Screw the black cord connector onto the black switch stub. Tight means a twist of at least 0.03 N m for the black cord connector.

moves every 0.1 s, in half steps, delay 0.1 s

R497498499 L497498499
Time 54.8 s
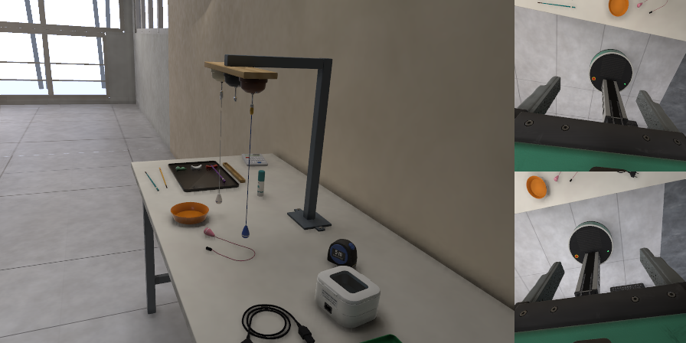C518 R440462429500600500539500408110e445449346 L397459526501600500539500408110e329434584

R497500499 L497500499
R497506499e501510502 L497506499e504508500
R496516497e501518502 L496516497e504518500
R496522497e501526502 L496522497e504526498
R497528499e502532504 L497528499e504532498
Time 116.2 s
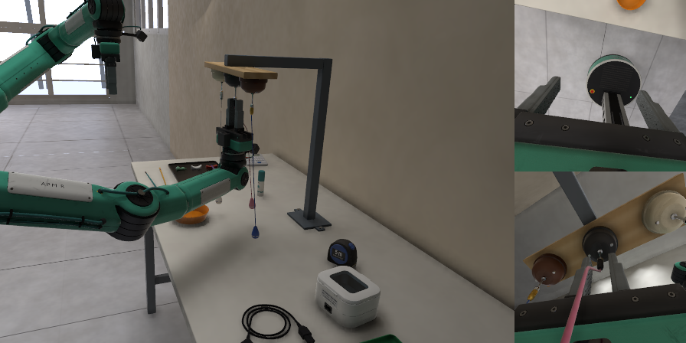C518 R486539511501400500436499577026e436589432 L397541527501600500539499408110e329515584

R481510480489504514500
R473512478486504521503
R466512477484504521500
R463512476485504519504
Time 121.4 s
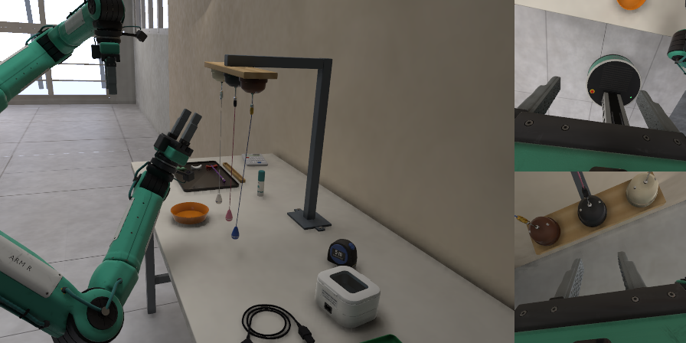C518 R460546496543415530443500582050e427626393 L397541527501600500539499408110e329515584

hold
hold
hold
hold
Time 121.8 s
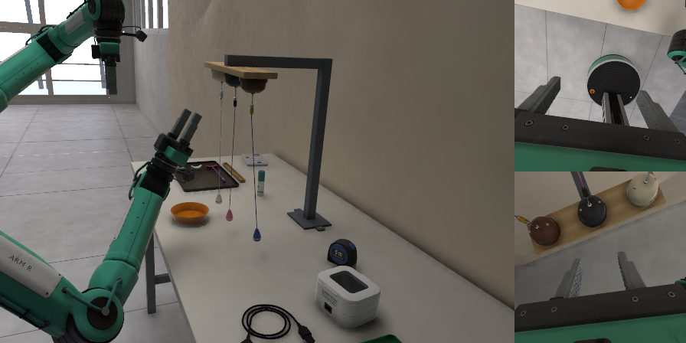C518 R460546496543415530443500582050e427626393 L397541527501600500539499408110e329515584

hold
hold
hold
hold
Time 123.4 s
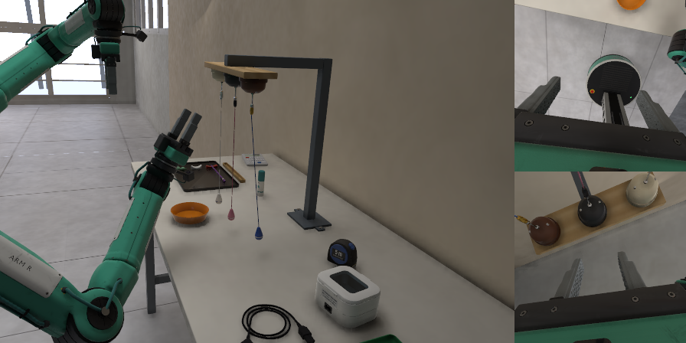C518 R460546496543415530444500583050e427626393 L397541527501600500539499408110e329515584

R514496515502514490497
R523494524504520485500
R528494529504526482497
R528492529505528479500
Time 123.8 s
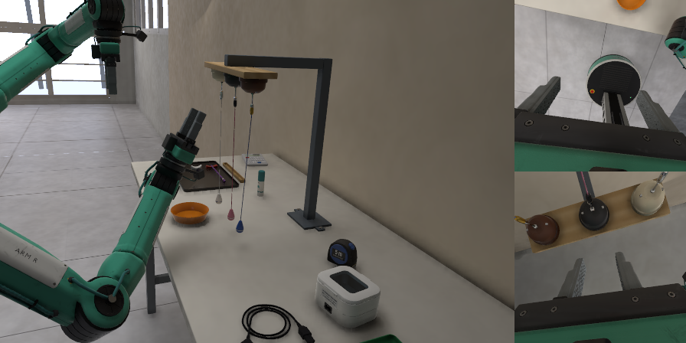C518 R465546501538410522457503590041e429622401 L397541527501600500539499408110e329515584

R526492525505528479497
R527490522504528480500
R528490520504528480500
R528490515505530479500
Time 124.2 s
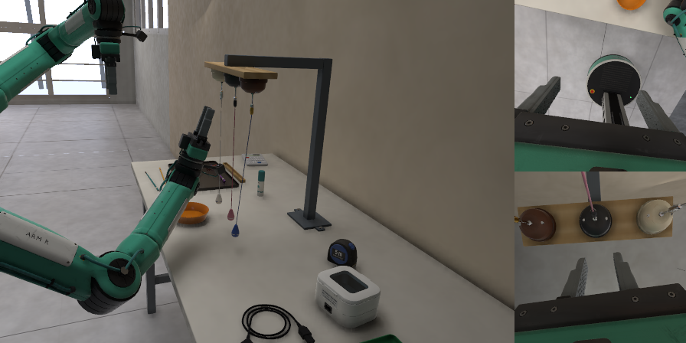C518 R470545506529405513475505597038e431617410 L397541527501600500539500408110e329515584

R525492514504528480495
R524492512504528480500
R525490510504528480497
R523488506505528479500
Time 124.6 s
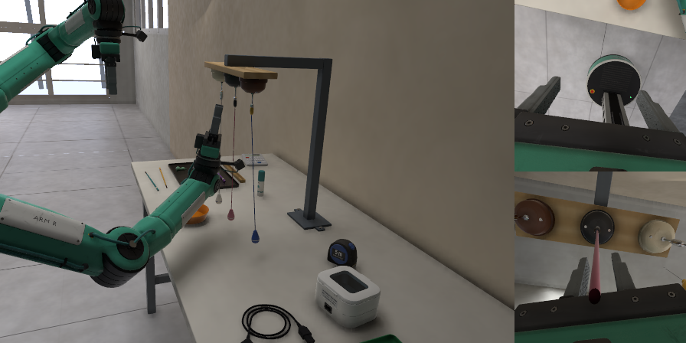C518 R476543510516401505497505600029e433608419 L397541527501600500539500408110e329515584

R522490504505528479497
R523488502504526482500
R527488500504524485500
R525488496502514490500
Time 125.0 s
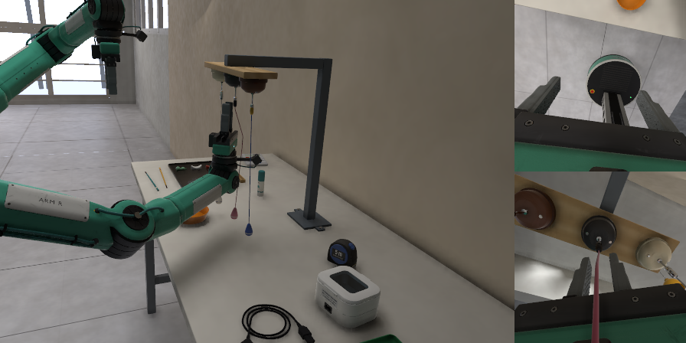C518 R482542512502400500517501599027e433598429 L397541527501600500539499408110e329515584

R521488494
R512492492
R504496494501500502497
hold
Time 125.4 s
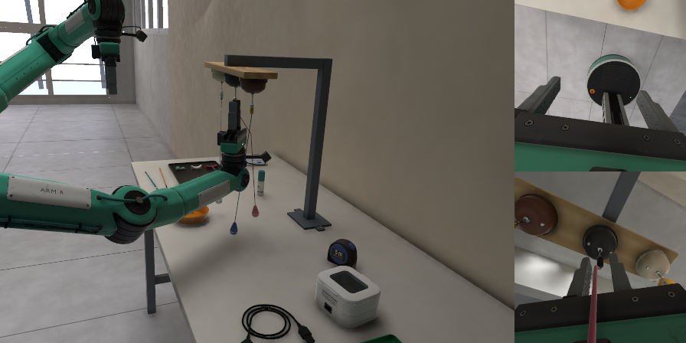C518 R486540511499400500521500598027e433592434 L397541526501600500539499408110e329515584

hold
hold
hold
hold
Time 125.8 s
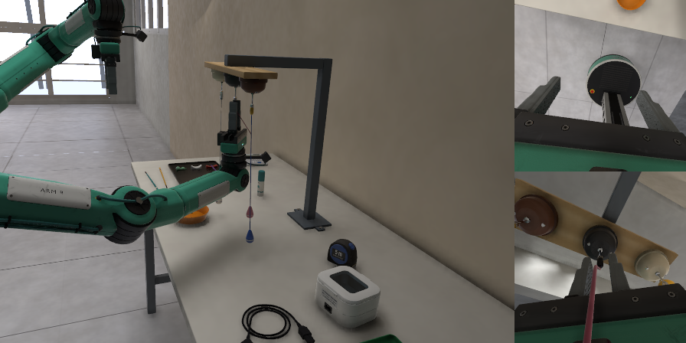C518 R486540511500400500521500598024e433592434 L397541527501600500539499408110e329515584

hold
hold
hold
R498496496500500500476
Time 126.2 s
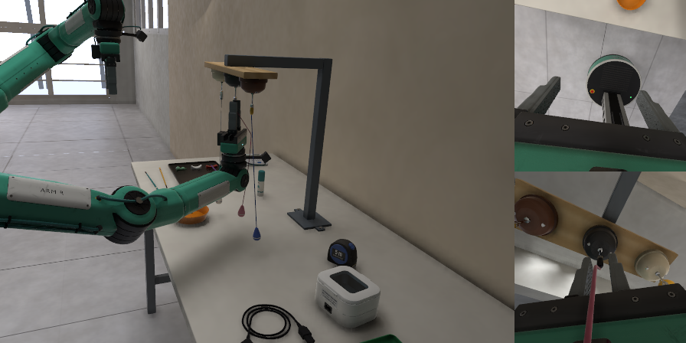C518 R486540511500400500521500598024e433592434 L397541527501600500539499408110e329515584

hold
hold
hold
hold
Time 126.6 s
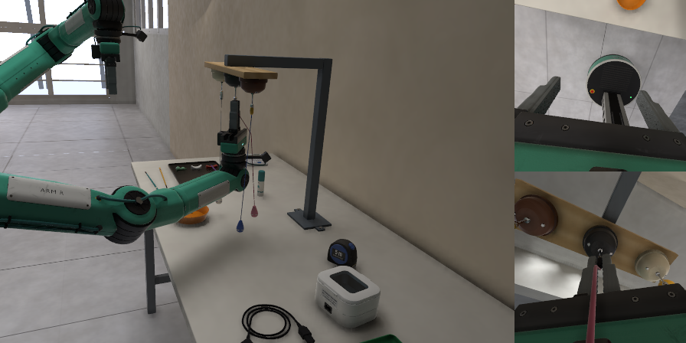C518 R486540511500400500521500598008e433592434 L397541526501600500539499408110e329515584

R498498496500486500500
R498498496500464500500
R498498496500440500500
R498498496500420500500
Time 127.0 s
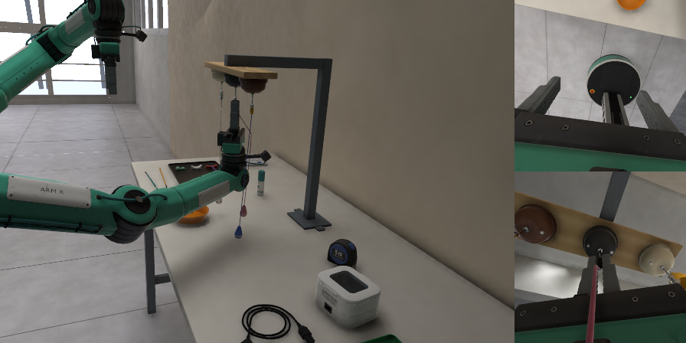C518 R486540511500400500503500600008e433591434 L397541526501600500539499408110e329515584

R498498496500410500500
R498498496498408501500
R498498496497408499500
R498498496500410500500
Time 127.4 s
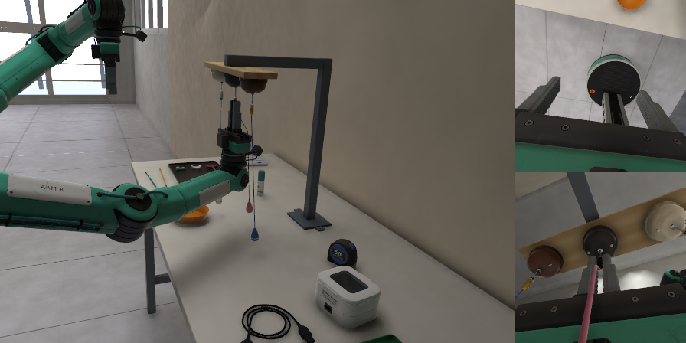C518 R486540511500400500441500580008e434590433 L397541527501600500539499408110e329515584

R498498496500418500500
R498498496498430501500
R498498496498456501500
R498498496500482500500
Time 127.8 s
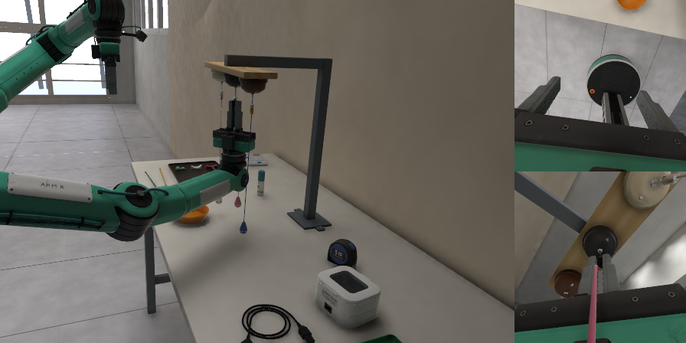C518 R486540511501400500407499537008e435589433 L397541527501600500539499408110e329515584

hold
R498498496500500500500
hold
R498498496500500500516
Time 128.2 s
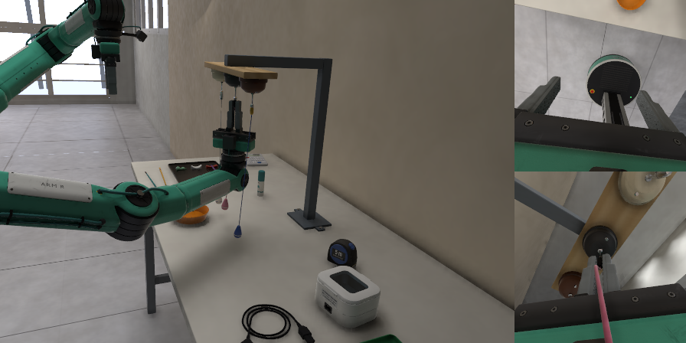C518 R486540511500400499406499533008e435589433 L397541526501600500539499408110e329515584

hold
hold
hold
hold
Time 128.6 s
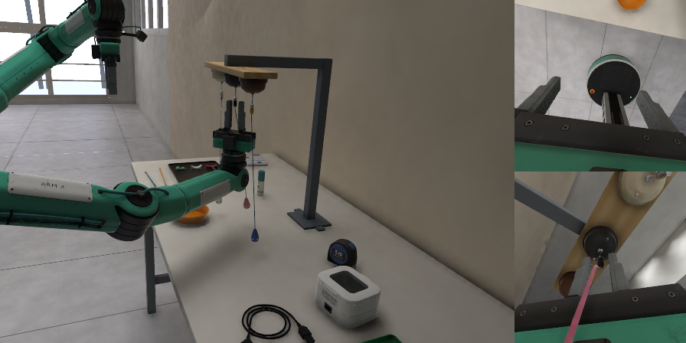C518 R486540512500400499406499533024e435589433 L397541527501600500539499408110e329515584

hold
hold
hold
hold
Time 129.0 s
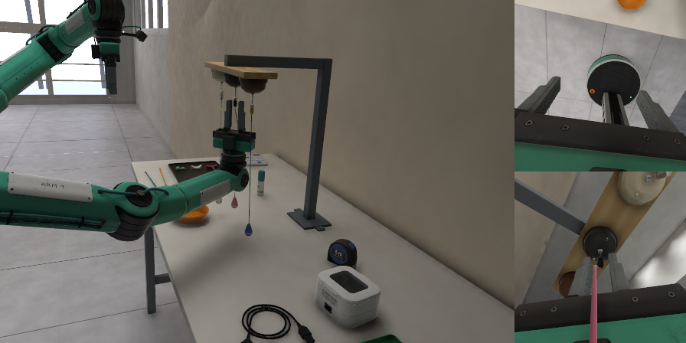C518 R486540511500400500406499533024e435589433 L397541527501600500539499408110e329515584

hold
hold
hold
hold
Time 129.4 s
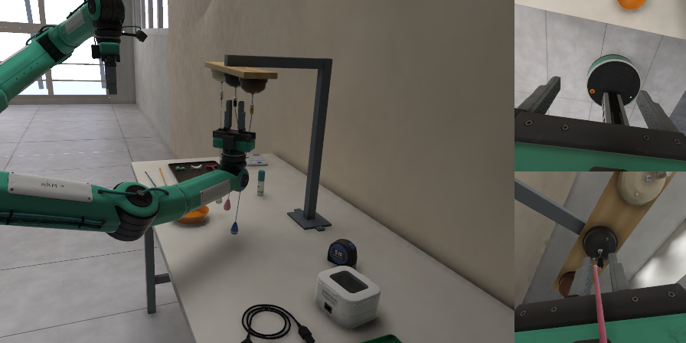C518 R486540511500400500406499533024e435589433 L397541527501600500539499408110e329515584

hold
hold
hold
hold
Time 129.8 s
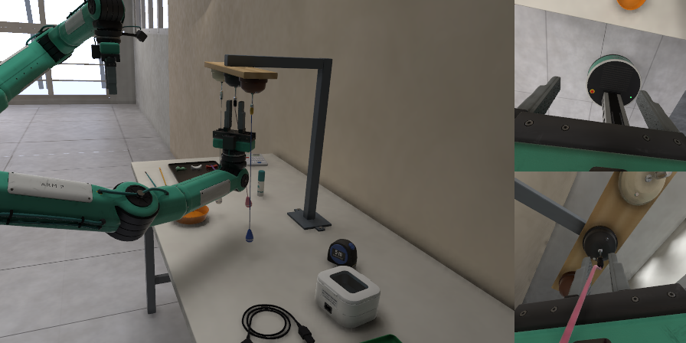C518 R486540511500400500406499533024e435589433 L397541527501600500539499408110e329515584

hold
hold
hold
hold
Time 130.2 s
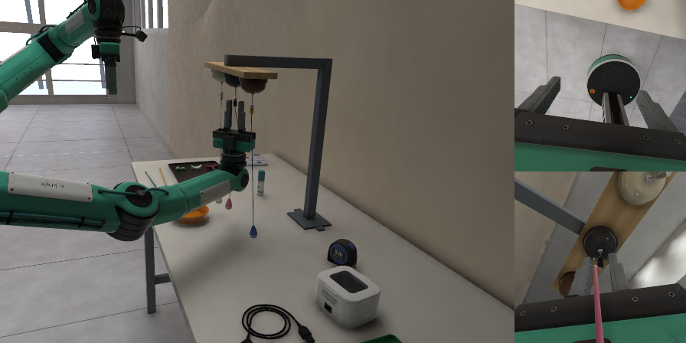C518 R486540511500400500406499533024e435589433 L397541527501600500539499408110e329515584

hold
hold
hold
hold
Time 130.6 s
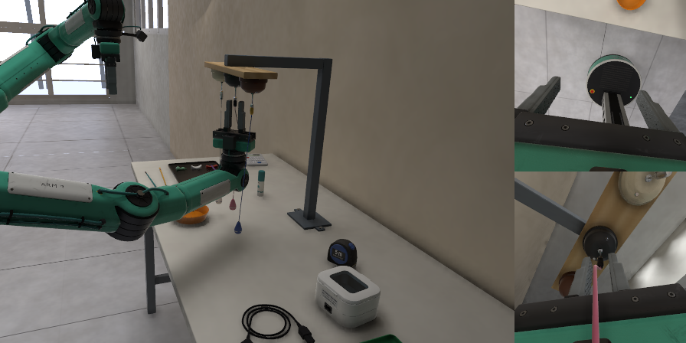C518 R486540511500400500406499533024e435589433 L397541527501600500539499408110e329515584

hold
hold
hold
hold
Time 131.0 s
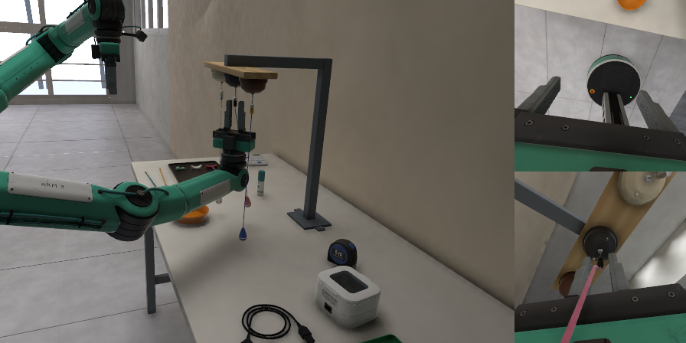C518 R486540511500400500406499533024e435589433 L397541527501600500539499408110e329515584

hold
hold
hold
hold
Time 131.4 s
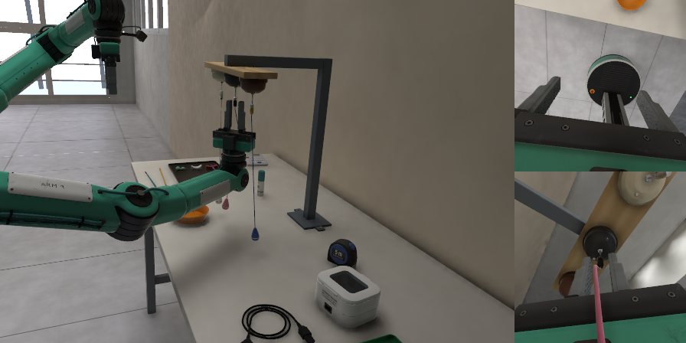C518 R486540511500400500406499533024e435589433 L397541527501600500539499408110e329515584

hold
hold
hold
hold
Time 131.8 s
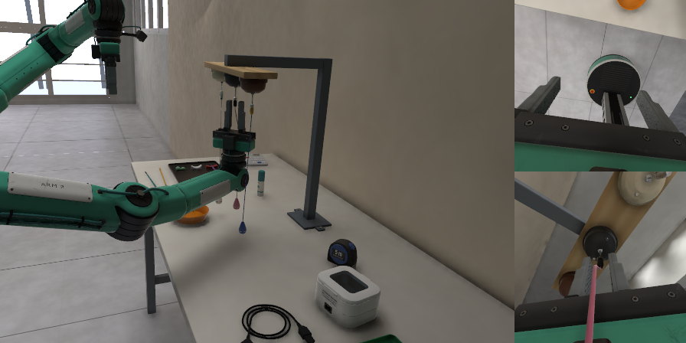C518 R486540511500400500406499533024e435589433 L397541527501600500539499408110e329515584

hold
hold
hold
hold
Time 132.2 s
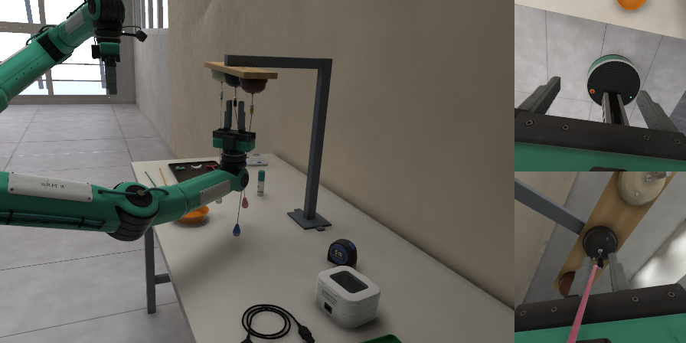C518 R486540511500400500406499533024e435589433 L397541527501600500539499408110e329515584

hold
hold
hold
hold
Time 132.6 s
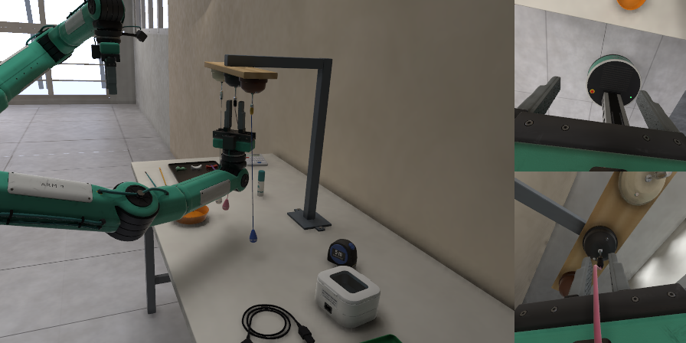C518 R486540511500400500406499533024e435589433 L397541527501600500539499408110e329515584

hold
hold
hold
R498498496500500500476
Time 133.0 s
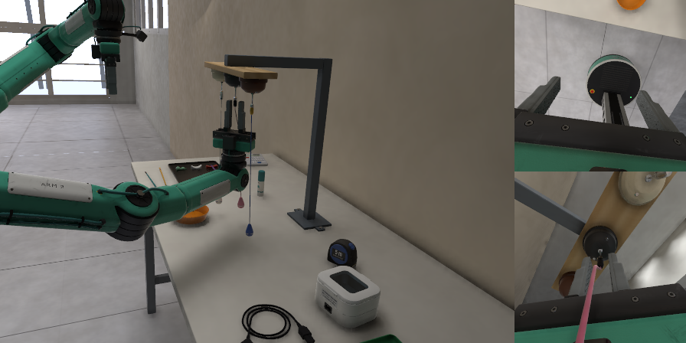C518 R486540511500400500406499533024e435589433 L397541527501600500539499408110e329515584

hold
hold
hold
hold
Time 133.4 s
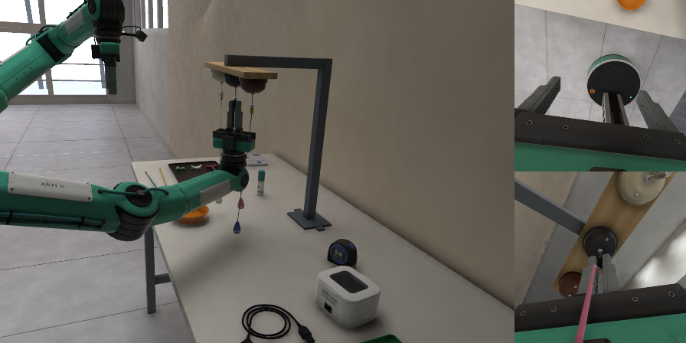C518 R486540512500400500406499533008e435589433 L397541527501600500539499408110e329515584

R498498496500484500500
R498498496500462500500
R498498496500438500500
R498498496500418500500
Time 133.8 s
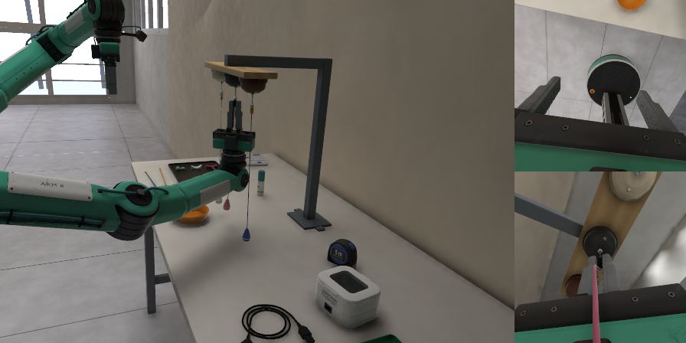C518 R486540512500400500401499515008e435589433 L397541526501600500539499408110e329515584

R498498496498410501500
R498498496498408501500
R498498496500410500500
R498498496500410500500
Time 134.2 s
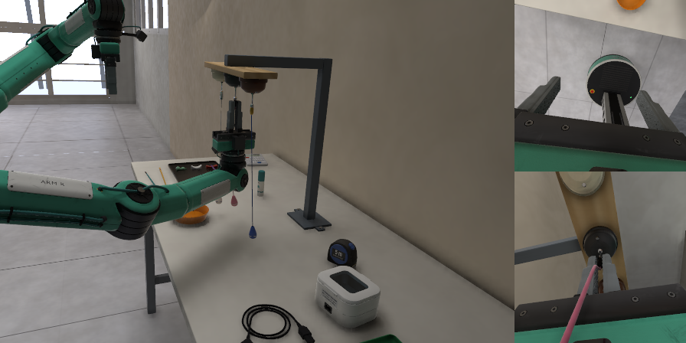C518 R486540512501400500413499450008e436588432 L397541526501600500539499408110e329515584

R498498496497408499500
R498498496497408499500
R498498496498418501500
R498498496498436501500
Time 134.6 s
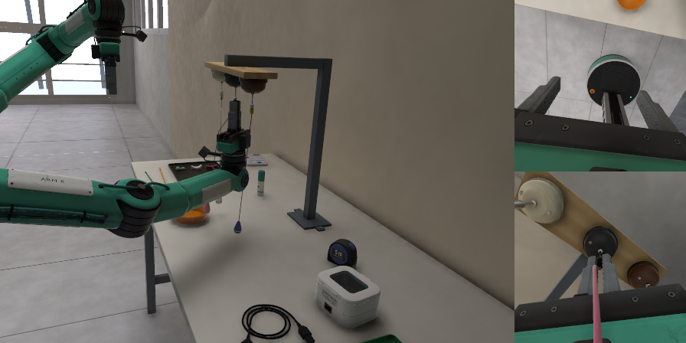C518 R486540512500400500463500407008e437587432 L397541526501600500539499408110e329515584

R498498496500458500500
hold
hold
hold
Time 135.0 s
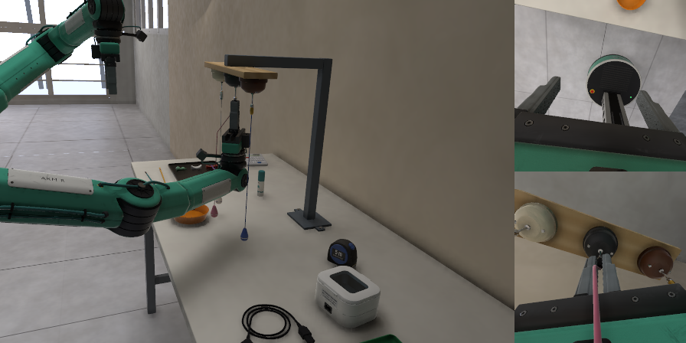C518 R486540512500400500487500401008e437586432 L397541527501600500539499408110e329515584

hold
hold
hold
hold
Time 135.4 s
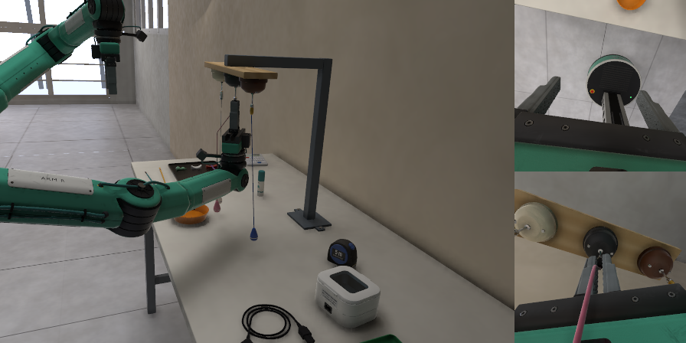C518 R486540512500400500487500401008e437586432 L397541526501600500539499408110e329515584

hold
hold
hold
hold
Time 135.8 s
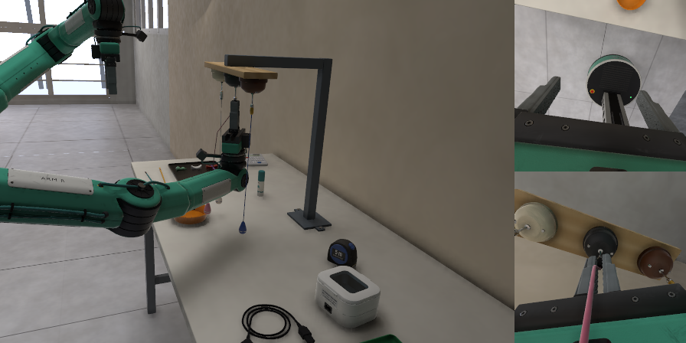C518 R486540512500400500487500401008e437586432 L397541526501600500539499408110e329515584

hold
hold
hold
hold
